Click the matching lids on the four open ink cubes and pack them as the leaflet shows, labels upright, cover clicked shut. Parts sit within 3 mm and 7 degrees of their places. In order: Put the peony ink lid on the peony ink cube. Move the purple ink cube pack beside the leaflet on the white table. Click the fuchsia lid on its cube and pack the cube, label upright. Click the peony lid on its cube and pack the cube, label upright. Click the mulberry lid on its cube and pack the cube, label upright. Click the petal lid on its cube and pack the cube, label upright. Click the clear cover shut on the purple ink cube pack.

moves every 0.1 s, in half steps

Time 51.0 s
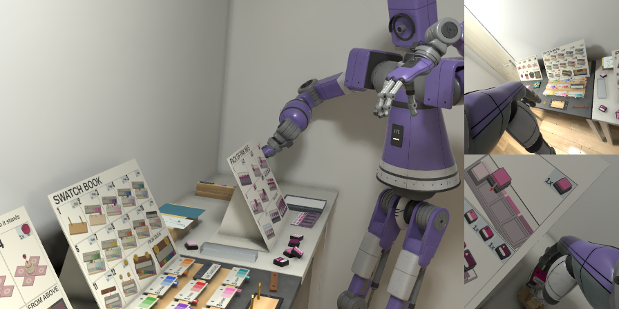C511 R532623778500600499400500503027t516527624i524569625m506569624r490543555e582545843 L602530610500600500587500549096t515512623i521394624m504394625r487393622e697487632

R603510493501544498500
R606518483501528498500
R604524472501514498500
R603526462
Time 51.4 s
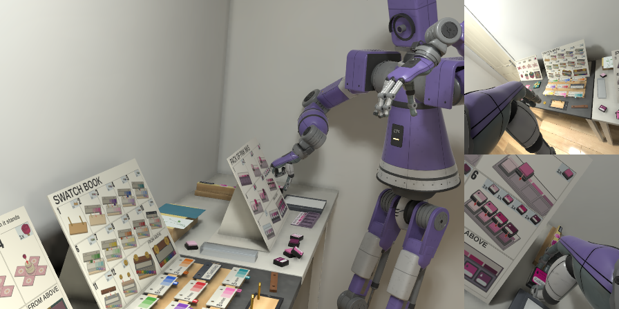C511 R554627774500600499402500521027t516527624i524569625m506569624r490543555e588555841 L602530610500600500587500549096t515512623i521394624m504394625r487393622e697487632

R594526451e531572467
R586524441e532580454
R576522428501502498500e537590436
R562520419501508498500e535592420
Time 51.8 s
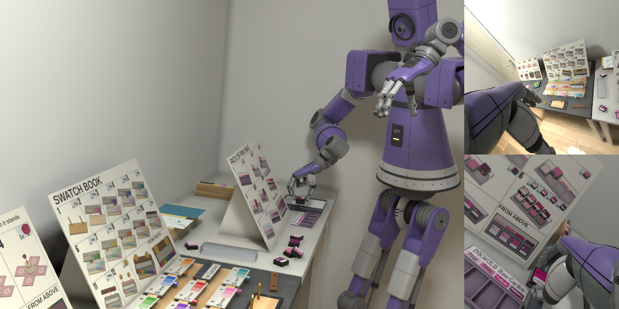C511 R572631760500600500403500523027t516527624i524569625m506569624r490543555e595572832 L602530610500600500587500549096t515512623i521394624m504394625r487393622e697487632

R547514421500512500500e531580413
R535510427500512500500e526564417
R519504448500510500500e516540439
R510504466
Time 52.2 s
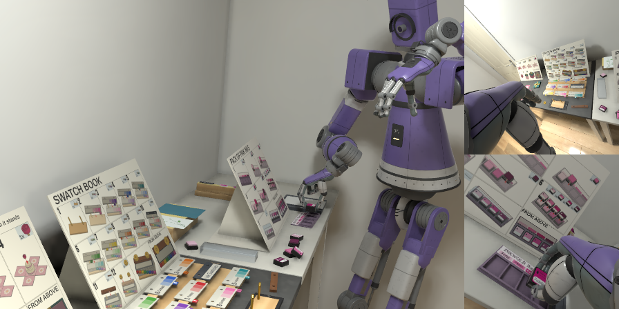C511 R579633746500600500405500531027t516527624i524569625m506569624r490543555e601586815 L602530610500600500587500549096t515512623i521394624m504394625r487393622e698486632

R505502484501502498500
R501500496500502500500
hold
hold
hold
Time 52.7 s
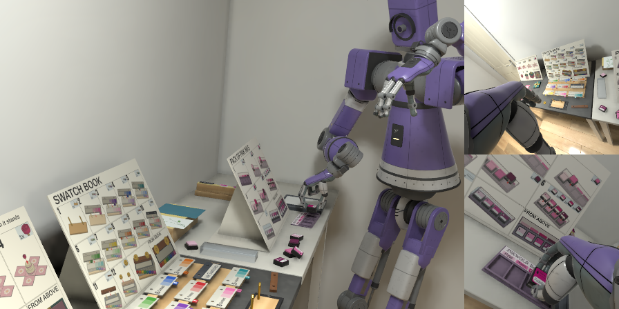C511 R579633745500600500405500532027t516527624i524569625m506569624r490543555e602587813 L602530610500600500587500549096t515512623i521394624m504394625r487393622e697486632

R502510501
R502520501
R502524501
R500520500
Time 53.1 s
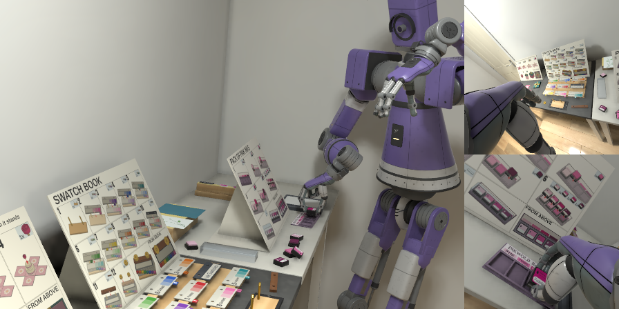C511 R579637745500600500405500532027t516527624i524569625m506569624r490543555e602588813 L602530610500600500587500549096t515512623i521394624m504394625r487393622e697486632

R500514500
R500512500
R500510500
R500508500
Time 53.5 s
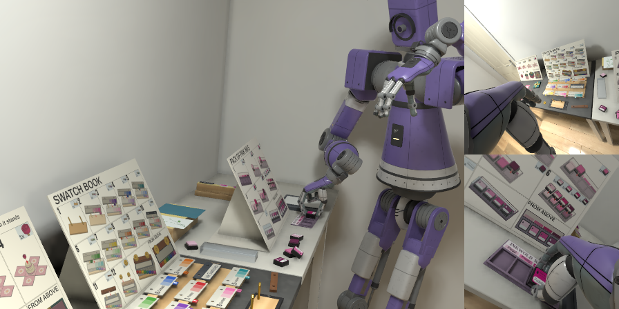C511 R579640745500600500405500532027t516527624i524569625m506569624r490543555e603588813 L602530610500600500587500549096t515512623i521394624m504394625r487393622e697486632

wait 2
Rt502525492i499488497m500488496
Rt501509498i500496499m500496499
Rt500499500i500501500m500501500
Rt500499500
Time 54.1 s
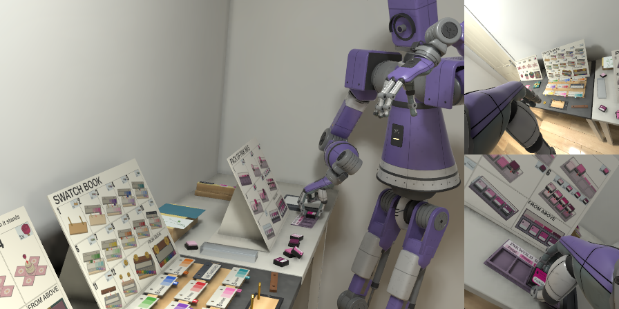C511 R579640745500600500405500532030t516525624i524570625m506570625r490543555e603588813 L602530610500600500587500549096t515512623i521394624m504394625r487393622e697486632

Rt500499500i500502500m500502500
Rt500498500i500502500m500502500
Rt500493500i500506500m500506500r500499502
Rt500493500r500499505
Rt500495500i500503500m500503500r500499505
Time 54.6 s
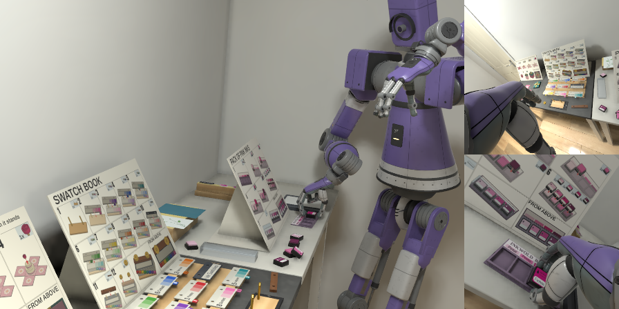C511 R579640745500600500405500532038t516521624i524574625m506574625r490542556e603588813 L602530610500600500587500549096t515512623i521394624m504394625r487393622e697486632

Rr500499505
Ri500499500r500499505
R498490499r500499505
R494476498500498500500t500501500
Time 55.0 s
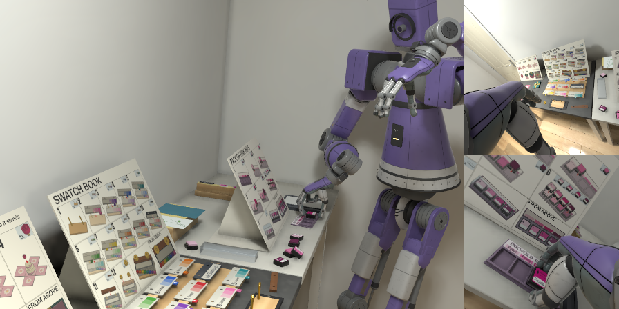C511 R579639745500600500405500532043t515518624i524576625m506576625r490541564e603588813 L602530610500600500587500549096t515512623i521394624m504394625r487393622e697486632

R479462491500484500500
R463452480500466500500e449476509
R442440472500448500500
R430436471501434498500
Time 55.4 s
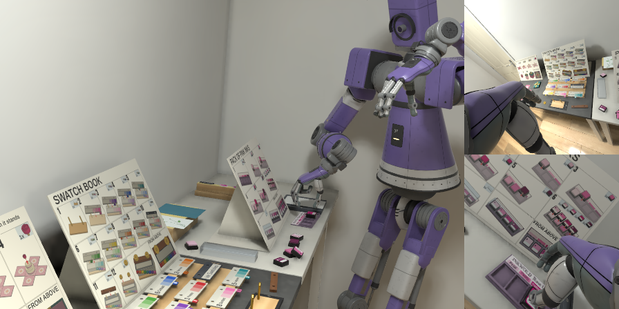C511 R573631742500600500401500515042t516518624i524575625m506576625r490540566e593583815 L602530610500600500587500549096t515512623i521394624m504394625r487393622e697486632

R429432480501424498500
R436430492500420500500
R443426506498416499500e438378577
R449424519498418499500e452364578
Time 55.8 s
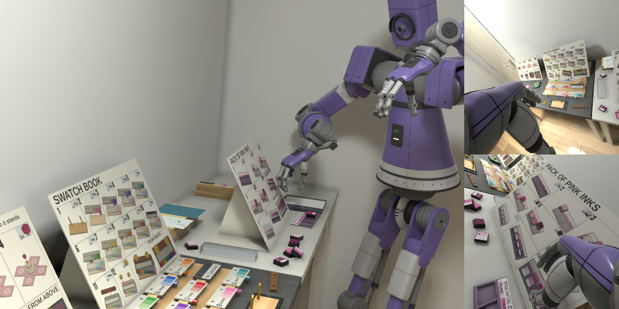C511 R557615739500600501412501452042t516519624i524575625m506576625r490540566e578564827 L602530610500600500587500549096t515512623i521394624m504394625r487393622e697486632

R452420526498424499500
R456422527498434499500
R455422525498442499500
R460430522498450499500
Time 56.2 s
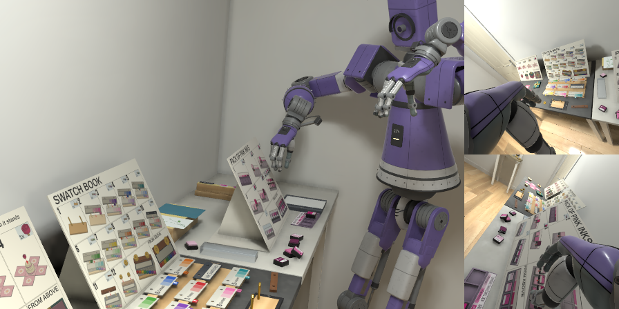C511 R548598745499600501447501415042t516519624i524575625m506576625r490540566e574539838 L602530610500600500587500549096t515512623i521394624m504394625r487393622e697486632

R464438519498458499500
R470448516498466499500
R478462512498476499500
R487476506498486499500
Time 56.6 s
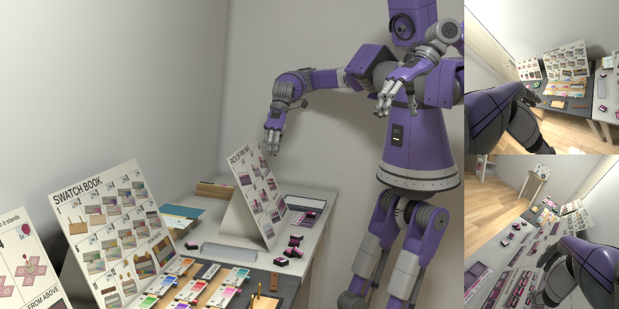C511 R541587748500600500470500405042t516519624i524575625m506576625r490540566e574532840 L602530610500600500587500549096t515512623i521394624m504394625r487393622e697486632

R493490503501494498500
R499498502
R500500500500500500500
hold
hold
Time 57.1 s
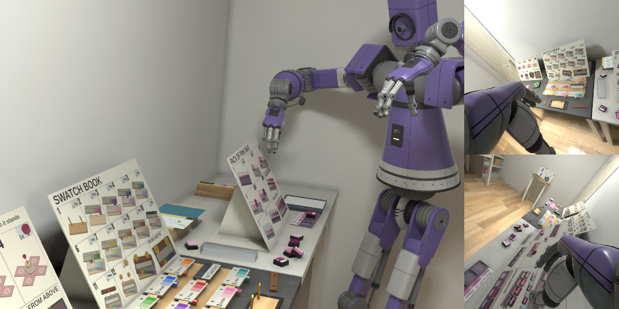C511 R541585748500600500473500404042t516519624i524575625m506576625r490540566e574531840 L602530610500600500587500549096t515512623i521394624m504394625r487393622e697486632

B501502495
B502507487
B504512478
B505516470
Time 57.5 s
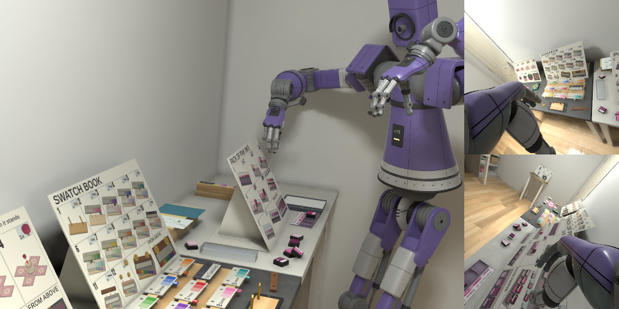C511 R541585750500600500470500405042t516519624i524575625m506576625r490540566e578531840 L599530610500600500588500547096t515512623i521394624m504394625r487393622e694486627

B507520461
B509524454
B510528446
B511531441
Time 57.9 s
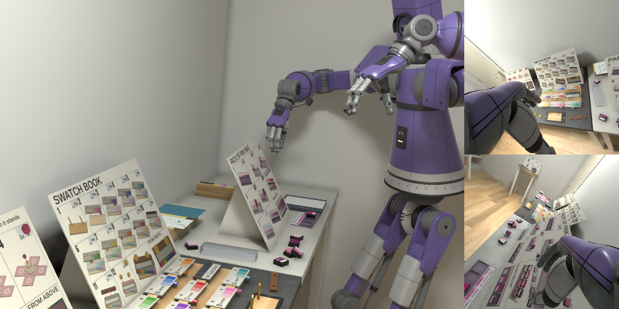C511 R545585754500600500457500410042t516519624i524575625m506576625r490540566e594531839 L582530607500600500594500533096t515512623i521394624m504394625r487393622e680486612

B512533437
B513536432
B514537429
B514536430
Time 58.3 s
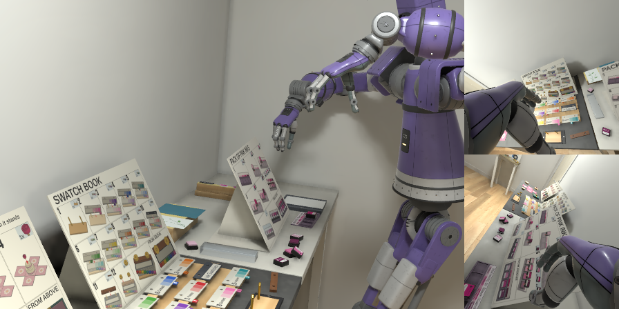C511 R552585758500600500440500420042t516519624i524575625m506576625r490540566e616531832 L559530607500600500599500514096t515512623i521394624m504394625r487393622e656486593

B514537428
B514536429
B514535432
B513533437
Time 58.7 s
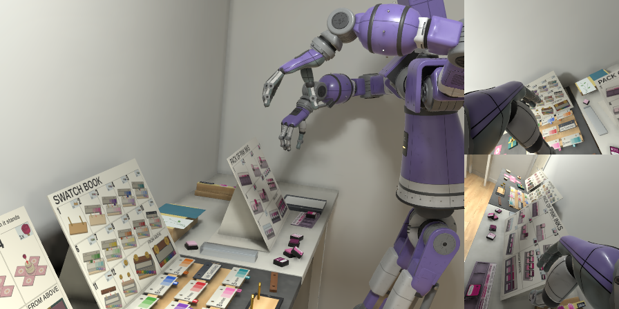C511 R559585762500600500424500435042t516519624i524575625m506576625r490540566e637531821 L534530612500600500600500493096t515512623i521394624m504394625r487393622e626486579

B511531440
B510527447
B509524453
B507520461
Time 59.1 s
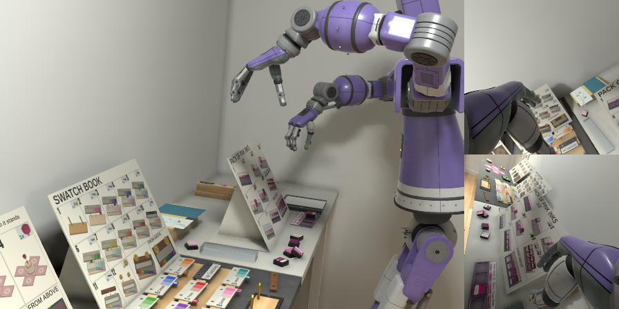C511 R566585764500600500415500448042t516519624i524575625m506576625r490540566e652531809 L516530621500600500597500477096t515512623i521394624m504394625r487393622e601486572

B505516470
B503512478
R502500502 L502498502 B502507487
hold
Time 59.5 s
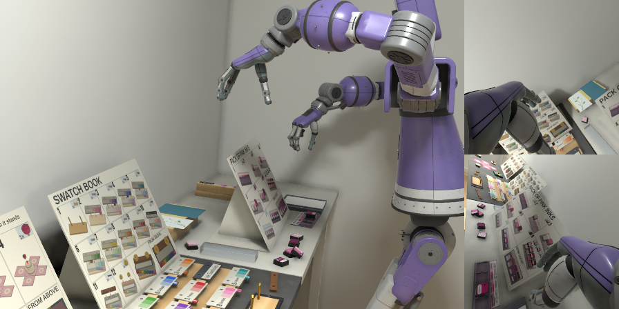C511 R568585764500600500411500454042t516519624i524575625m506576625r490540566e658531803 L509530625500600500595500470096t515512623i521394624m504394625r487393622e590486570

hold
hold
hold
hold
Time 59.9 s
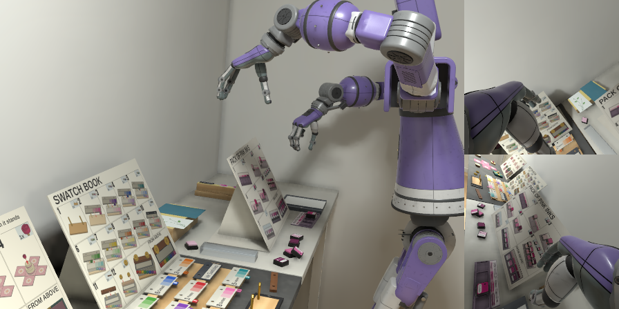C511 R569585765500600500411500454042t516519624i524575625m506576625r490540566e658531803 L509530625500600500595500470096t515512623i521394624m504394625r487393622e591486570

hold
hold
hold
hold
Li501500500r500513502
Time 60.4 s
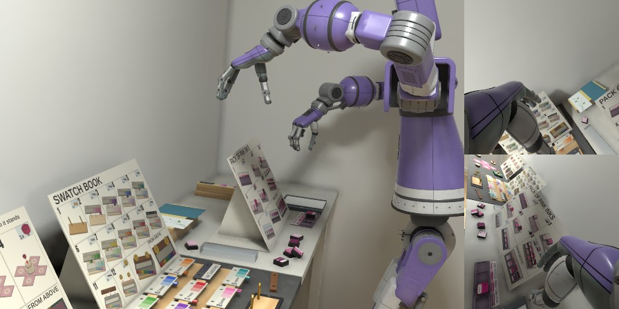C511 R568585764500600500411500454042t516519624i524575625m506576625r490540566e658531803 L509530625500600500595500470096t515512623i521394624m504394625r487393622e590486570

Li502500500m501500500r501546492
Lm502500500r502561468
Li502500500r502551450
Lr502523457
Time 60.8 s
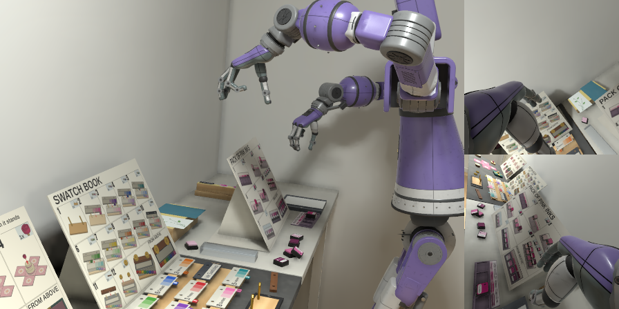C511 R568585764500600500411500454042t516519624i524575625m506576625r490540566e658531803 L509530625500600500595500470096t515512623i523395624m506394625r490459584e590486570

hold
Lr500501492
Lt500499500i500503501m500501500r500499494
L490504492505496505500t500494501i500510501m500507500
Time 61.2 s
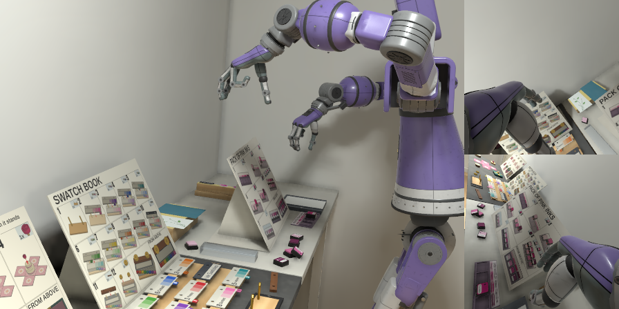C511 R568585764500600500411500454042t516519624i524575625m506576625r490540566e658531803 L509530625500600500595500470096t515512623i524395624m506394625r490461569e590486570

L475508483513490511500t500489501i500515501m500512500
L460522473523482519500t500485501i500512500m500512500
L451540469531472525500t500487500i500510499m500512500
L460560481533464519500t500488500i500511500m500512500
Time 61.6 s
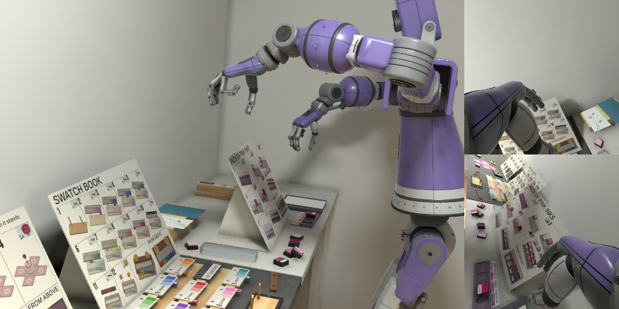C511 R568585764500600500411500454042t516519624i524575625m506576625r490540566e658531803 L500536620484597517598518488069t515495624i524413625m506409625r490459566e592499565

L481574498533460508500t500487500i500512500m500512500
L506590507527456500500t500493500i500506500m500511500e495616489
L529600507516454490500t500496500i500504500m500505500e495592495
L547612497506452484500t500497500m500504500e501568498
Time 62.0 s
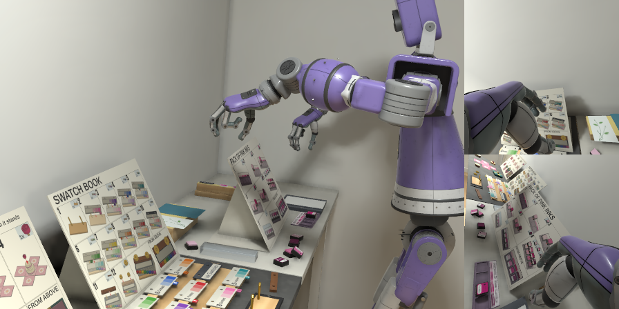C511 R568585764500600500411500454042t516519624i524575625m506576625r490540566e658531803 L500553621478594527597517519050t515487624i524421625m506421625r490459566e591520562

L560618483497454480500t500495500i500503500e505560503
L570616475491458480500t500501500i500501500m500501500e513558501
L577616471489462480500t500498500i500502500m500502500e518550500
L584614465485466479500t500501500i500499500m501500500e524540496
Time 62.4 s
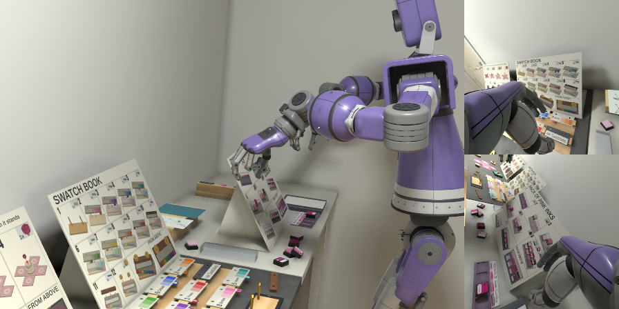C511 R568585764500600500411500454042t516519624i524575625m506576625r490540566e658531803 L515578616484597518587506548047t515485624i524423625m506422625r490459566e594533562

L591610459483470480500t500499500
L589592462483476481500i500499500
L588586464485480481500
L571564470486484487500e522514497
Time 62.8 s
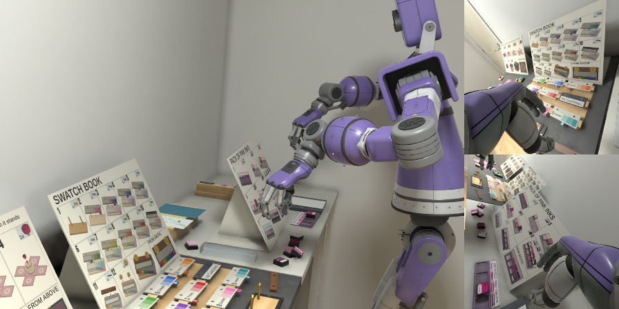C511 R568585764500600500411500454042t516519624i524575625m506576625r490540566e658531803 L536601607496600504576500565046t515484624i524423625m507423625r490459566e601540562

L552544479489490490500
L531526492496494493500
L512516507502494500500
L504520524506490507500
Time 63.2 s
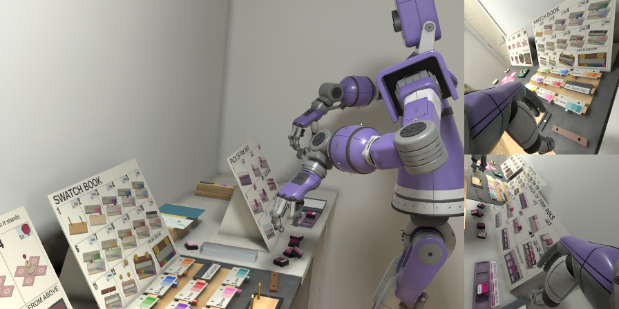C511 R568585764500600500411500454042t516519624i524575625m506576625r490540566e658531803 L542606607498600502572500569046t515484624i524423625m507422625r490459566e603543562

L503528538511486510500
L505538554516484515500
L510546567517482519500
L516548572517482520500
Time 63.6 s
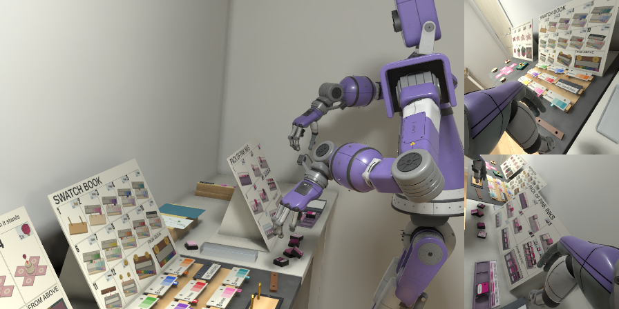C511 R568585764500600500411500454042t516519624i524575625m506576625r490540566e658531803 L543615620485598512563500578046t515484624i524423625m507422625r490459566e607560569

L523550577518482522500
L533546574516482523500e539574558
L541546574513478521500e543570566
L548544577513474521500e550570576
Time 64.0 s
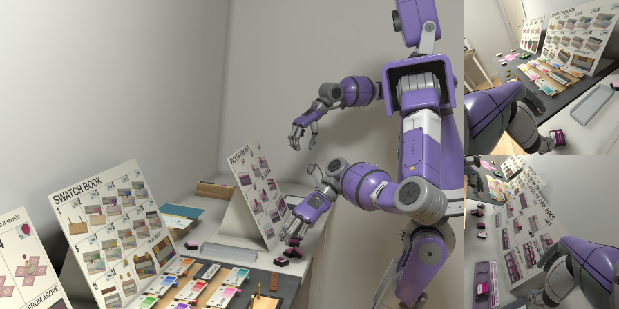C511 R568585764500600500411500454042t516519624i524575625m506576625r490540566e658531803 L549625636467593519550500587046t515484624i524423625m507422625r490459566e615578583

L552540576512470522500e551564582
L549538566509472518500
L542532555506476515500
L530528538505482511500
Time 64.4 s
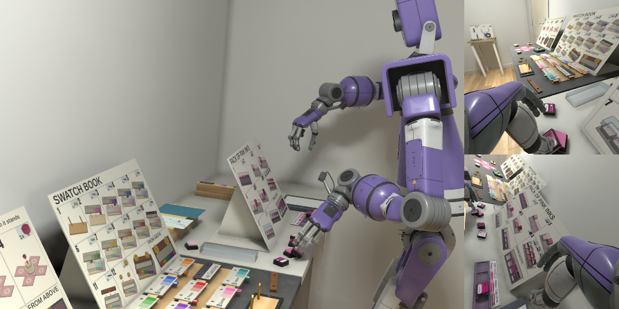C511 R568585764500600500411500454042t516519624i524575625m506576625r490540566e658531803 L558632649453587516533500594046t515484624i524423625m507422625r490459566e625590600

L518520522503490505500
L509512510500496502500
hold
hold
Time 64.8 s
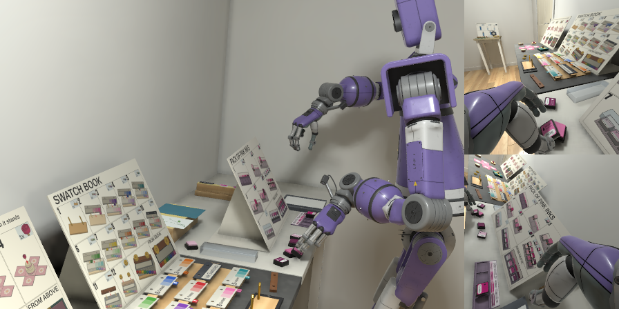C511 R568585764500600500411500454042t516519624i524575625m506576625r490540566e658531803 L560634652450585515529500596046t515484624i524423625m507422625r490459566e628591604

L494502501502500500500
L488506503e502504508
L489506505
L493504504500500502500t500498500i500502500m499502500
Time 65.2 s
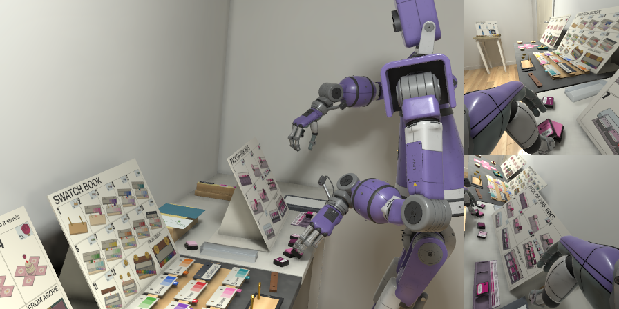C511 R568585764500600500411500454042t516519624i524575625m506576625r490540566e658531803 L558635653450585515529500596046t515484624i524423625m507422625r490459566e628592605

L495510503t500495500m499503500
L498520500500500500500t500498500m500502500
L500524500t500495499i500503499m500503499
L500522500t501486497i499508499m500507498r500500497
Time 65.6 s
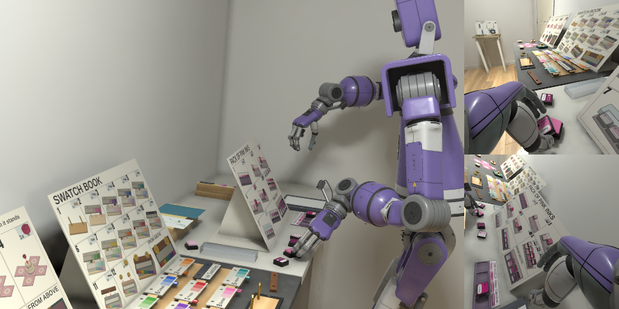C511 R568585764500600500411500454042t516519624i524575625m506576625r490540566e658531803 L558639653449585515529500596040t515480624i524425625m506425625r490459566e628592606

L500514500t500496500i500504500m500505500r500501500
Lt500499501i500503501r500500501
Lt500497500i500501500m500501500r500500501
Lt501482495i499507498m500507497r500499498
